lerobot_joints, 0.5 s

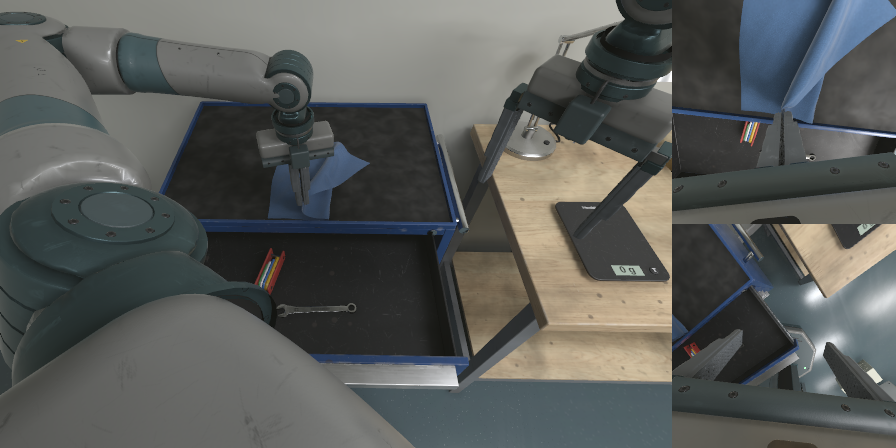R joints 118 3 -105 96 -63 75 -94, 514 96 358, 0 0 -100, 0 -100 0, 128. L joints 58 86 -69 131 81 -83 105, 391 455 168, 0 0 -100, 87 -49 0, 3. Torso joints 835. Camera 108 58 701, 42 44 -79, 72 -69 0
{"right_j1.pos": 117.5, "right_j2.pos": 3.4, "right_j3.pos": -105.0, "right_j4.pos": 96.1, "right_j5.pos": -63.3, "right_j6.pos": 75.4, "right_j7.pos": -94.4, "right_grip.pos": 100, "left_j1.pos": 58.2, "left_j2.pos": 85.9, "left_j3.pos": -69.5, "left_j4.pos": 130.6, "left_j5.pos": 80.8, "left_j6.pos": -83.1, "left_j7.pos": 105.3, "left_grip.pos": 2, "t1.pos": 835.2}

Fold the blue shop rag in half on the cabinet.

{"right_j1.pos": 117.5, "right_j2.pos": 3.4, "right_j3.pos": -105.0, "right_j4.pos": 96.0, "right_j5.pos": -63.3, "right_j6.pos": 75.4, "right_j7.pos": -94.5, "right_grip.pos": 100, "left_j1.pos": 55.6, "left_j2.pos": 92.8, "left_j3.pos": -71.2, "left_j4.pos": 132.7, "left_j5.pos": 80.3, "left_j6.pos": -77.5, "left_j7.pos": 86.6, "left_grip.pos": 4, "t1.pos": 835.2}
